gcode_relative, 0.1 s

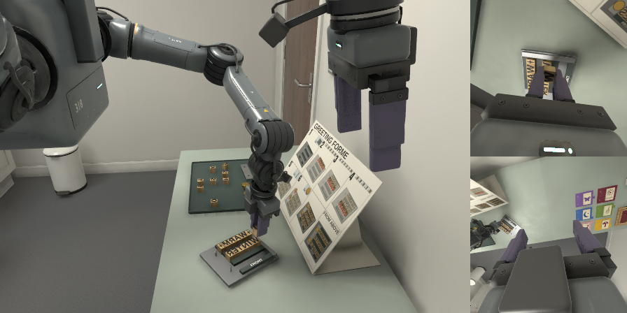R 512 -358 533, 15 -1 -99, -1 -100 1, 94. L 444 55 86, -6 12 -99, 45 -88 -14, 21. Base. Camera 348 -714 697, 4 89 -45, 100 -6 -2

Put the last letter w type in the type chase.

T2 G91 G1 X2.8 Y-7.7 Z-4.7 A0.0 B0.1 C1.3 S12.2
